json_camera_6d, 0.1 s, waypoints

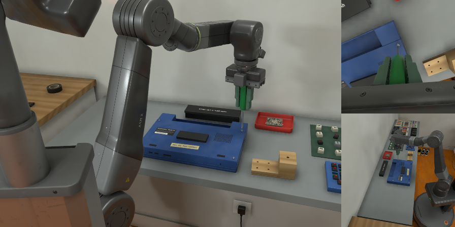R 232 -31 1030, 5 88 47, 80 24 -55, 24. Base. Camera 1438, -5 -88 -47
{"arm": {"position": [0.232, -0.031, 1.030], "rotation": [0.602, -0.402, 0.690, 0.797, 0.244, -0.552], "gripper": 0.024}, "base": [0.000, 0.000, 0.000]}

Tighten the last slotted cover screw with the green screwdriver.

{"arm": {"position": [0.232, -0.034, 1.028], "rotation": [0.778, -0.331, 0.535, 0.627, 0.342, -0.700], "gripper": 0.000}, "base": [0.000, 0.000, 0.000]}
